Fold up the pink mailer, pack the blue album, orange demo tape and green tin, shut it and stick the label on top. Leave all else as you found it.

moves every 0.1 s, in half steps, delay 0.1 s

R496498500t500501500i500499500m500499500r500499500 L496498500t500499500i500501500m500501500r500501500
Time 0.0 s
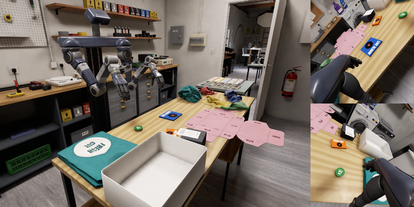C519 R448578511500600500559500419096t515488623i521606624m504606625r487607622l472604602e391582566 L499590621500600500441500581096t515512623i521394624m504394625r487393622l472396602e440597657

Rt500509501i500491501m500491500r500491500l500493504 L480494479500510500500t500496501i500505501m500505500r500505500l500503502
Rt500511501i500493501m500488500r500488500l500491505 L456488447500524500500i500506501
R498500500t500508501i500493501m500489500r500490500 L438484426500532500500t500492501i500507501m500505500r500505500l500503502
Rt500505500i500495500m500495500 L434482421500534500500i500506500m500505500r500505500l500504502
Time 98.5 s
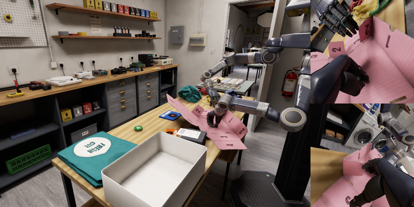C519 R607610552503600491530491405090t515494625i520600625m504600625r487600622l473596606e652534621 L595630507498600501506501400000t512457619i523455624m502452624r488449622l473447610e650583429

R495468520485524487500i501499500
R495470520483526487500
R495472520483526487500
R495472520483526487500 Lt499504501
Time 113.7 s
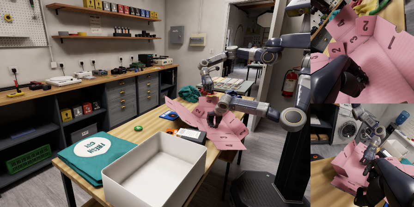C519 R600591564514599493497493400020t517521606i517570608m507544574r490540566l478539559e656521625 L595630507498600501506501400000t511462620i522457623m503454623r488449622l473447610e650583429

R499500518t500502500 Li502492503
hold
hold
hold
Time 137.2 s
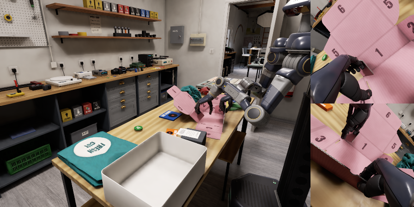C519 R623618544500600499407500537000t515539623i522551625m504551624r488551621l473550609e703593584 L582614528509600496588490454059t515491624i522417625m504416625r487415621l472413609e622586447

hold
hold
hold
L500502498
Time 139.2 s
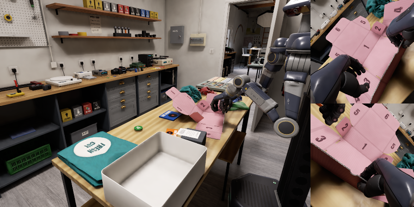C519 R623619544500600499407500537000t515539623i520551625m504551624r488551621l473550609e703594584 L601602505501600501560500420022t516469623i521432625m504430624r487430621l472428609e647594431

L548500448502532504500t499509502i500497501m500500501e562480441
L553508452502528504500e551454408
L559520460502524502500e537420375
L562536471i500499500e514390365
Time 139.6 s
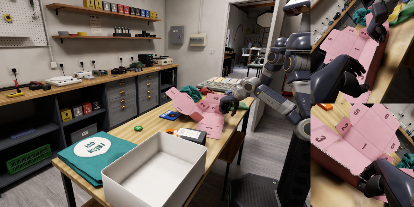C519 R623619544500600499407500537000t515539623i521551625m504551624r488551621l473550609e703593584 L612603495498600504540505408028t515474624i521431626m504431625r487430621l472428609e662589417

L559546484e496384386
L542554493e483412429
L516558501e471450464
L498560504e459472483
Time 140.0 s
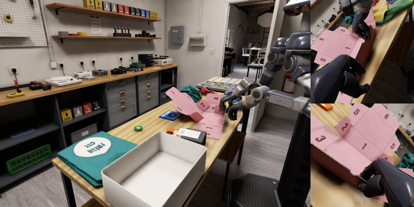C519 R623619544500600499407500537000t515539623i521551625m504551624r488551621l473550609e703593584 L623613491499600504537505407030t515476625i521431626m504431625r487430621l472428609e662567394

L490560505e453480491
L476544498500502500500t500507500i500492500m500493500r500493500l500492500e439468490
L459520487500504500500t500504500i500495500m500496500r500496500l500497500e423444488
L445506486502510502500t500507500i500493500m500493500r500493500l500493500e409426491
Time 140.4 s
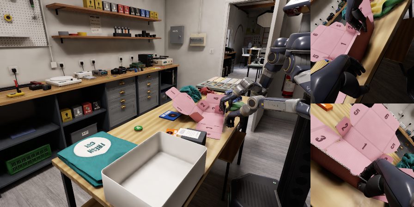C519 R623619544500600499407500537000t515539623i521551625m504551624r488551621l473550609e703594584 L619624491499600504536504407036t514479625i521427626m504427625r487427622l472424609e651561391

L441504494506520502500t501506500i500494500m500493500r500493500l500495500e390410504
L446502502506526502500t501507500i500493500m500493500r500492500l500493500e385404520
Ri498480489l499500500 L456498507504524502500t500513500i500487500m500487500r500487500l500488499e402416533
L465498509502522500500t500513500i500488500m500488500r500485500l500488498e426438535
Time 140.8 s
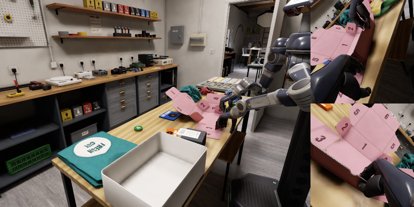C519 R623619544500600499407500537000t515539623i521551625m504551624r488551621l473550609e703594584 L607625490499600508521508402051t515486625i521419626m504420626r488419622l472417609e628542392

L465500511500526500500m500488500r500489500e458480525
Rt503524490i498479489l501499500 L463498513500530502500t500503499i500498499m500493499r500498500l501499500e489526513
L471498516502530500500t500508500i500492500m500487499r500494500l500494498e497544512
L475496520500528498500t500508500i500492500m499486499r500494500l500494497e487536519
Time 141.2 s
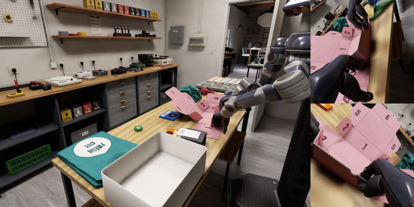C519 R623619544500600499407500537000t515539623i521551625m504551624r488551620l472550609e703594584 L598625492500600508501508400073t515497624i521409625m504407625r488407622l472407608e618537398

L478496524500528500500t500507500i500493500m499488499e478526526
L478496526500528500500e474522530
L478498524500526500500r500499500
L478498524500526500500m500499499
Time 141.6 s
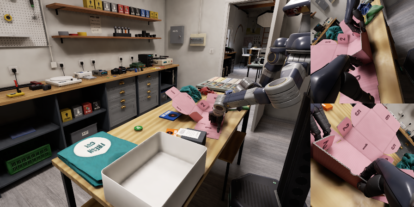C519 R623619544500600499407500537000t515539623i521551625m504551624r488550620l473550609e703594584 L593624497503600508479508403092t515505625i521401626m504395625r487401622l473404607e614544404

L484498529500530500500
L491498537500532500500m500501500
L493500539498530502500m500502500
R502514502 L495500538498530500500e462498555
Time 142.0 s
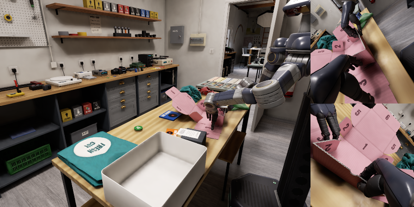C519 R623619544500600499407500537000t515538623i521550625m504551624r488550620l473550609e703594584 L590624504504600507458509410091t515505625i521401626m504396624r487400622l473404607e607548413

L501500536500528500500m500502501
R502512502 L506498532500524500500m500502501
L512500527500522500500
L512496523500522500500m500501500
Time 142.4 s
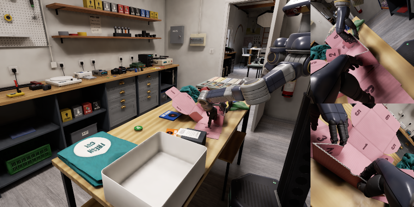C519 R623619544500600499407500538000t515538623i521550625m504551623r488550620l473550609e703594584 L590624511506600506440508420089t515505625i521401626m504399625r487400622l473404607e601549424

L502464504500514500500
L491428481m500501500e498458476
L486424471504492496500e505462464
L486440475509484489500i500498499e515482461
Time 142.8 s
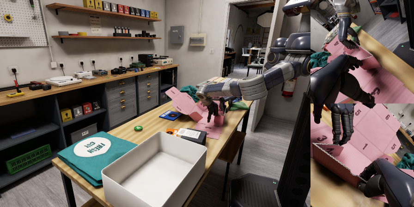C519 R623619544500600499407500537000t515538623i521550625m504551623r488550620l473549609e703594584 L590614510506600506434509425089t515505625i521402626m504400625r487400622l473404607e599545426

R502512502 L485454481511478483500
L483462485513476481500i500499500
L485464487513476481500i500501500
L485464487513474483500
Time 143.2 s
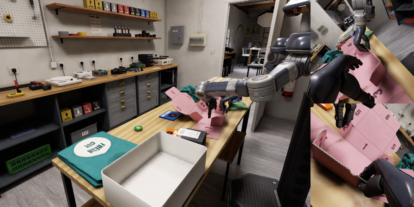C519 R623619544500600499407500537000t515538623i521550625m504550623r488550620l473549609e703594584 L587604507517597517450523417090t515505625i521400625m504401625r487400622l473404607e603544418

Rt503526489l500499500 L485464485513474483500i500501500e524508470
L487466485513476481500e522506474
L491476493509486487500
hold
